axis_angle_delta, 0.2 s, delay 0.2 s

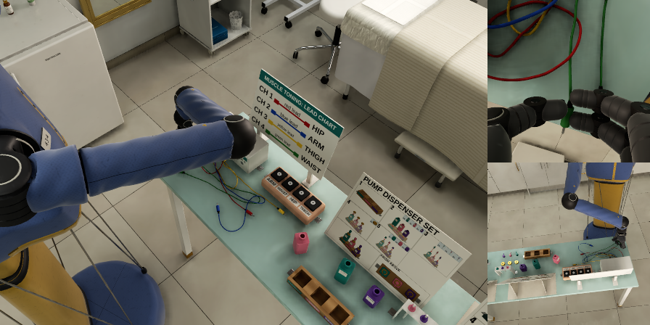R 573 203 873, -2 6 -100, -80 -60 -2, 2, tips 0 -13 158, 15 11 160, -15 12 160. Base. Camera 344 -920 2337, 24 55 -80, 92 -39 0

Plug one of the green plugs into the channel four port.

position: 2.7 -4.3 2.6; rotation: 0.12 0.16 -0.98 26.9; gripper: 0.0; thumb: 0.0 1.7 -1.0; index: 0.0 -1.5 -0.8; middle: 0.0 -1.6 -0.8
base: 0.0 0.0 0.0
